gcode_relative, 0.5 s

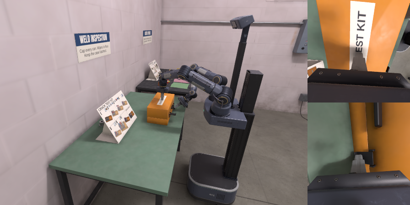R 453 -134 46, 73 25 -63, 65 0 76, 0. L 571 -19 168, 1 0 -100, -100 -1 -1, 0. Base. Camera 263 1494 804, 23 -89 -40, -97 -26 2

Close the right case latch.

T1 G91 G1 X-17.5 Y1.4 Z3.9 A0.0 B0.0 C0.0 S0.3
T2 G91 G1 X0.9 Y0.0 Z-2.5 A0.0 B0.0 C0.0 S2.9
M100 (base) 0.3 0.0 0.0
